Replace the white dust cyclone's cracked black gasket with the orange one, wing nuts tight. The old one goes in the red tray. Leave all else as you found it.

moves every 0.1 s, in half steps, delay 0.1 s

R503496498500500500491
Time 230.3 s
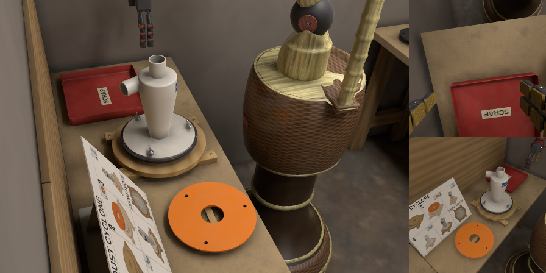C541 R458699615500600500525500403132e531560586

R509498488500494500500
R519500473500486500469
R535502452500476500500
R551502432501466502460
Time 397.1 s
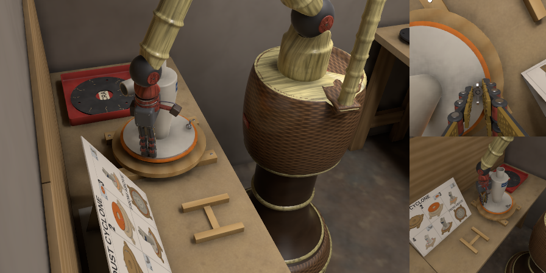C541 R475724495501600505483505402015e524567521

hold
hold
R502496503
R502486503502500499500
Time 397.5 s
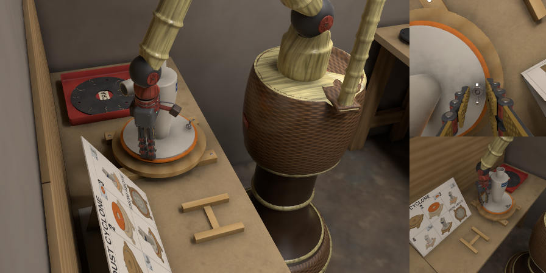C541 R475725495501600506483506402028e524567521

R502470503503500498500
R503464494508500498485
R506472478517500497500
R505484469523500496472
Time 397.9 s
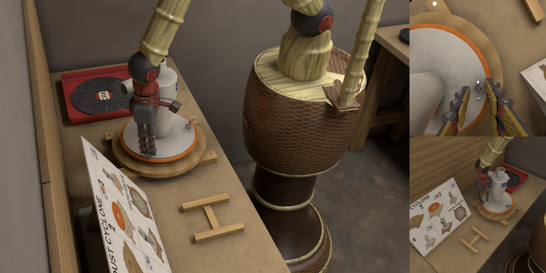C541 R475720495502600509483509402028e526565521

R506492467524500498500
R505496476517500497500
hold
hold
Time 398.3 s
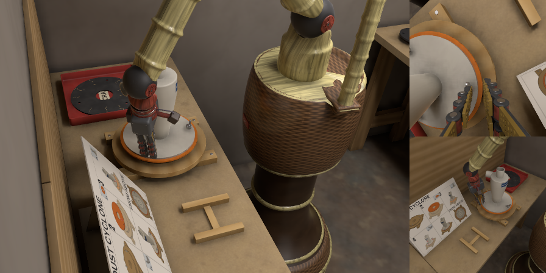C541 R476718488504597524483525405015e527569512

R503496505500500500500
hold
hold
hold
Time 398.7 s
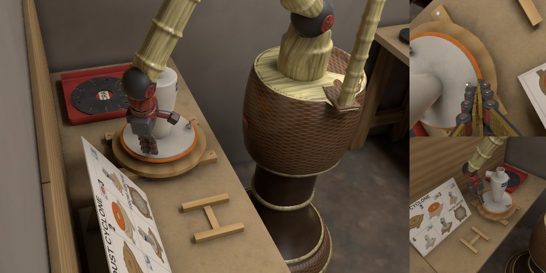C541 R476718488504597525483525405000e527570512

hold
hold
R502506503
R501518502
R501524502
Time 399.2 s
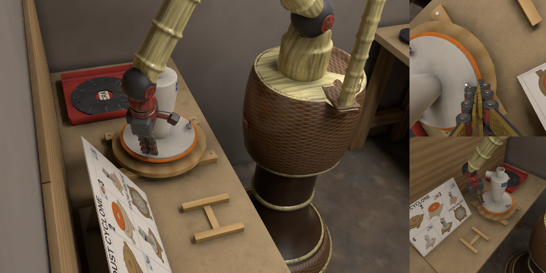C541 R476719488504597525484525405000e526570511

R496520505
R473510513
R451500528
R453498547
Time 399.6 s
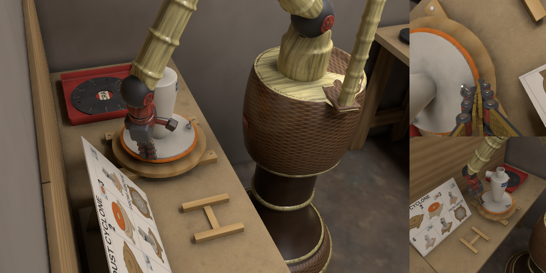C541 R474724489505597525484526405000e523574511

R475498561
R509496557
R542494545
R565496521
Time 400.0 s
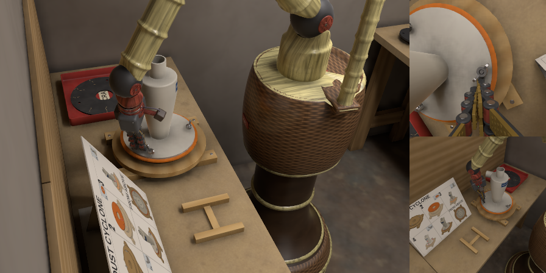C541 R468724499505597524483525405000e520573517

R573496495
R565498472
R542498457500500500500
R505500449
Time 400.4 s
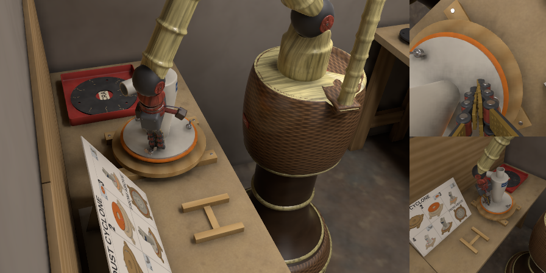C541 R482724499504597525483525405000e526568515

R472500447
R446498462
R427496484
R436498521
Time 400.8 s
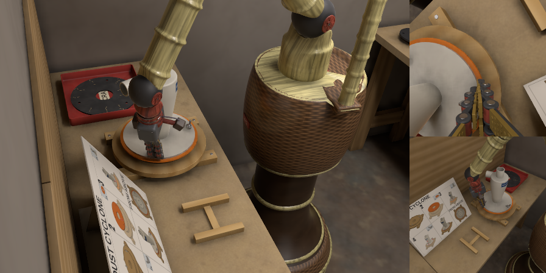C541 R478724489505597525483526405000e525573510

R450496545
R477494561
R505494566
R539496544
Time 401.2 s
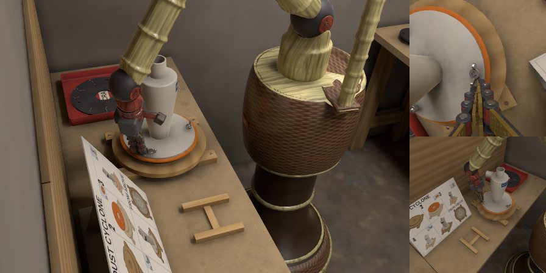C541 R467724496505597524483525405000e519574515

R563498514
R576498491
R574498481
R543498462
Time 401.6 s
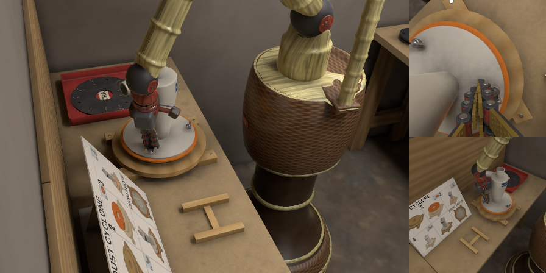C541 R478724501504597524483525405000e524569516

R508498445
R473500444
R446498457
R431496489
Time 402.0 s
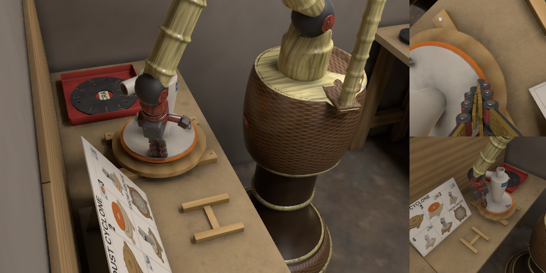C541 R482724491504597525483526405000e526571511

R433496520
R451496547
R473496561
R509496560
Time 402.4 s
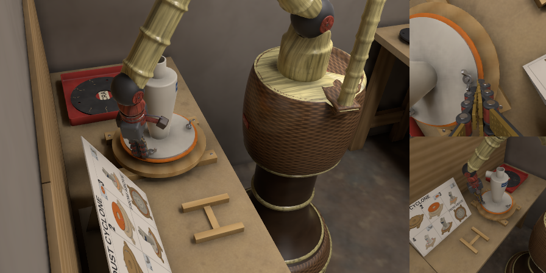C541 R468725493505597525483525405000e520575513

R538496547
R563498522
R571496496
R567498476
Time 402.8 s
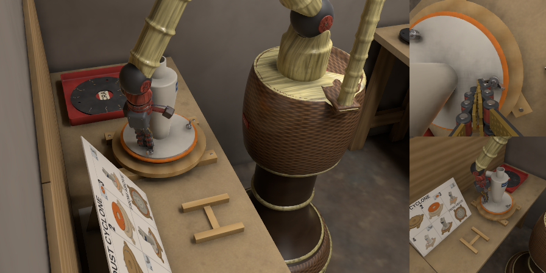C541 R474724502504597524483524404000e522571518

R546498460
R508498449
R474500446
R448498461
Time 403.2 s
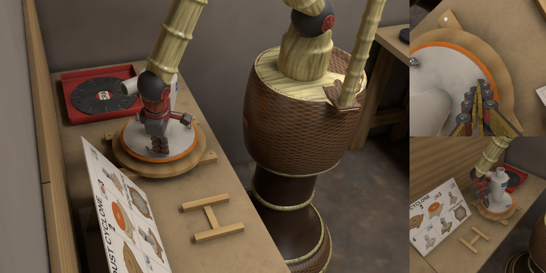C541 R483724494504597525483526405000e527570512

R427496482
R434498517
R447496544
R476494562
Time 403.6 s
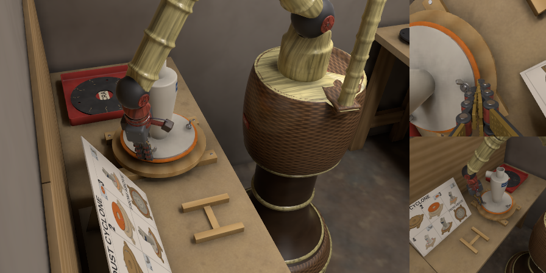C541 R471725490505597525483526405000e521575511

R504494567
R539496544
R564498516
R575498494
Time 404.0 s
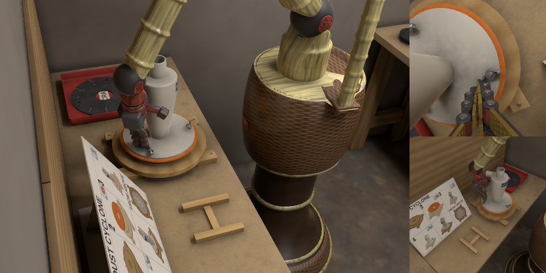C541 R470725502504597524483524404000e521572518

R572498482
R543498462
R509498444
R475500443
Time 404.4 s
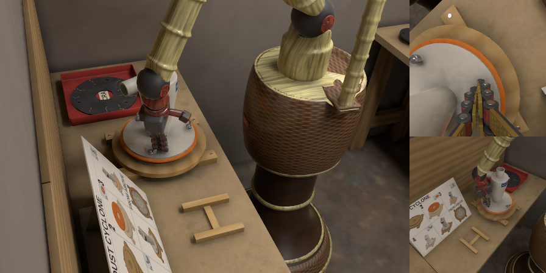C541 R483725497504597525483525405000e527569514

R447498456
R432496486
R436492513
R460474518
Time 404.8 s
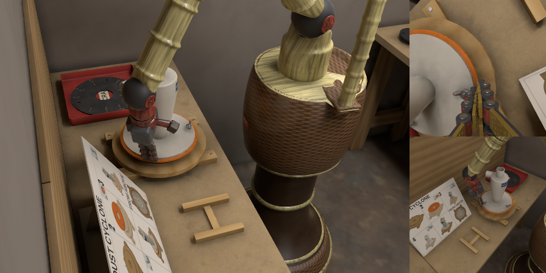C541 R474725488505597525483526405000e523575510

R490456510497500502516
R513460511492496502500
R524476518488490502534
R527492524482488501500
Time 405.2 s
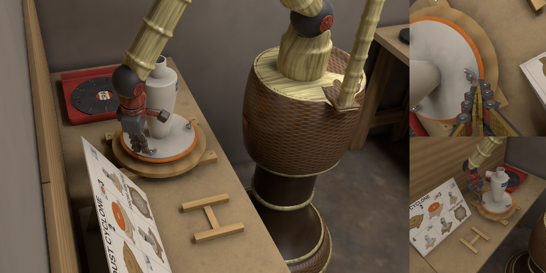C541 R470719491504597522484522404000e524571515

R525500523482490501500
R516500516489494501500
hold
hold
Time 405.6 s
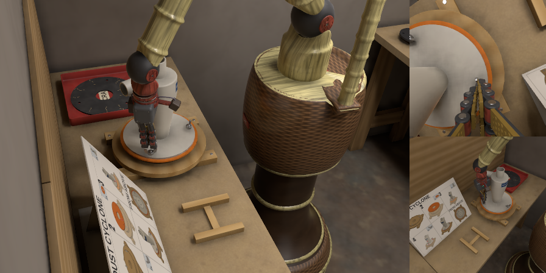C541 R475719495501599511491512401003e527565521

hold
hold
hold
hold
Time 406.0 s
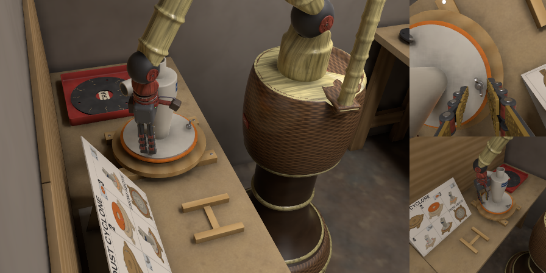C541 R475719495501599512491512401034e527565521

hold
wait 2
R503498501
R503498501499500498500
hold
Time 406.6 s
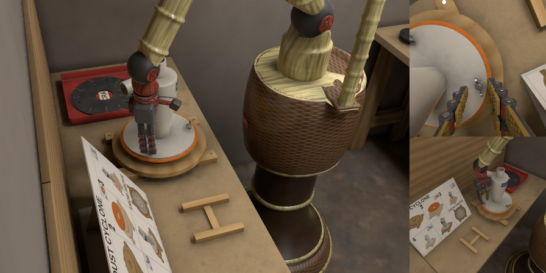C541 R475719495501599511491512401034e527565521

hold
hold
R501510502
R501522502
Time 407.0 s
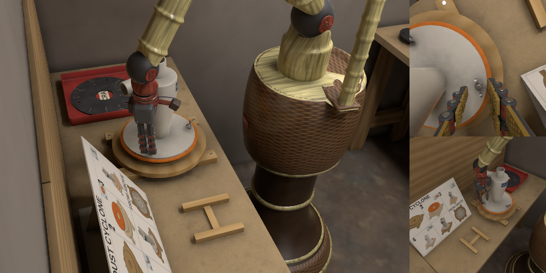C541 R475719495502599511491511401034e527565521

R502528503
R502522503
R502512503
hold
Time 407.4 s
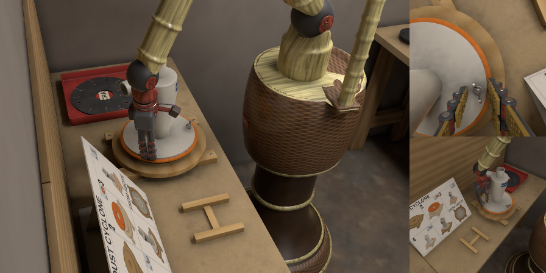C541 R475725495502599511491512401034e524569519

hold
R502496503500500500466
hold
hold
hold
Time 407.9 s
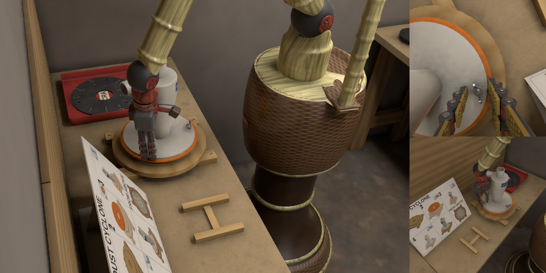C541 R475725495502599511491512401034e524569519

hold
hold
R501496502
R501496502
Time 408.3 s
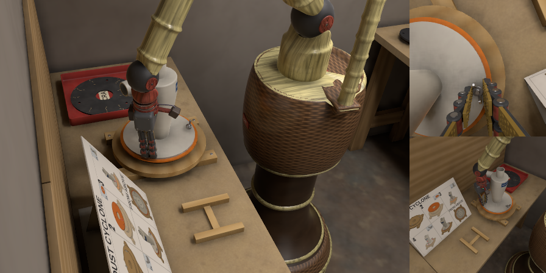C541 R475725495502599511491512401017e524569519

hold
hold
hold
hold
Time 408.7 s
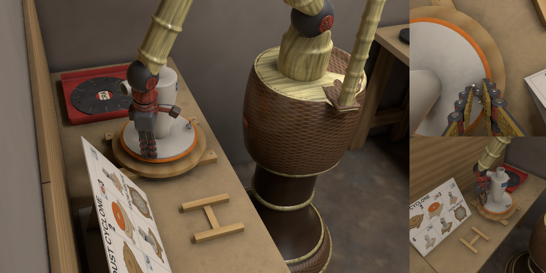C541 R475725495503599511491511401015e524569519

R501496502500518504500
R501496502501538506500
R498496501501546506500
R498496501501548506500
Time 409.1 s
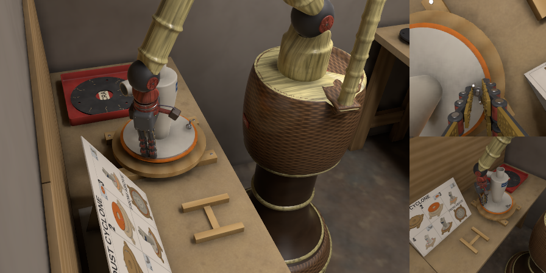C541 R475725495502599511477511403015e524569519

R498496501501546506500
R498496501501546506500
R498496501501548506500
R498496501502548508500
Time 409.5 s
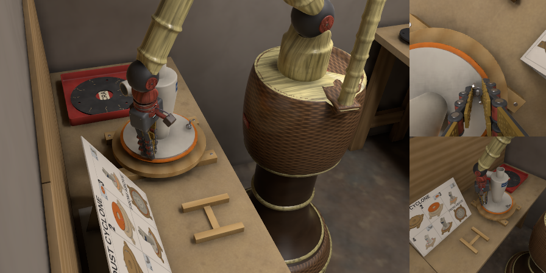C541 R475725495503599511445511417015e524569519

R498496501502546508500
R498496501500546509500
R498496501499548507500
R498496501501546506500
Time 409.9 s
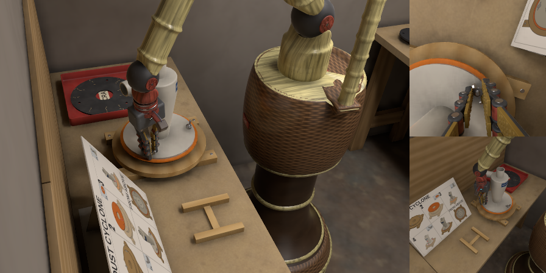C541 R475725495503599511420509441015e524569519

R498496501501536506500
R499496503501524506500
R499496503500520504500
R499496503500518504500
